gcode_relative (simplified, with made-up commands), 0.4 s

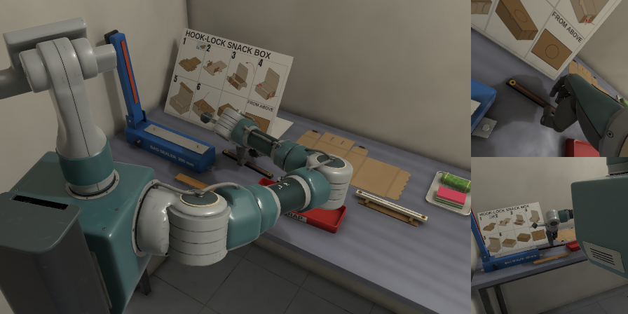R 622 -124 18, 1 0 -100, 92 -40 1, 12, tips 18 28 107, 17 66 108, 6 43 74, -10 41 64, -22 40 58. Camera -384 -351 860, 75 20 -63, 25 -97 -1

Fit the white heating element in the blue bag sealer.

G91 G1 X-15.1 Y-66.2 Z17.5 A0.0 B0.0 C0.5 S12.4
M100 (ring) 0.0 -1.0 1.6
M100 (little) 0.4 -0.2 0.9
